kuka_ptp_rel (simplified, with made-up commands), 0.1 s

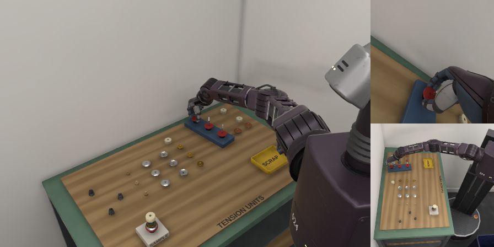R joints -33 67 37 51 58 -45 25, 218 -755 52, 0 0 -100, 37 -93 0, 26, tips 13 19 104, 20 57 105, 5 60 105, -8 35 47, -18 35 42. Torso joints 729. Base. Camera 377 370 837, -8 -81 -58, -99 12 -2

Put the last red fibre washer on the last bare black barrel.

GRIP(25.1)
SET_thumb({thumb_x 0.0, thumb_y -4.1, thumb_z 0.0})
SET_index({index_x 0.0, index_y 2.0, index_z 0.0})
SET_middle({middle_x 0.0, middle_y 3.0, middle_z 0.0})
SET_ring({ring_x 0.0, ring_y -1.9, ring_z 0.0})
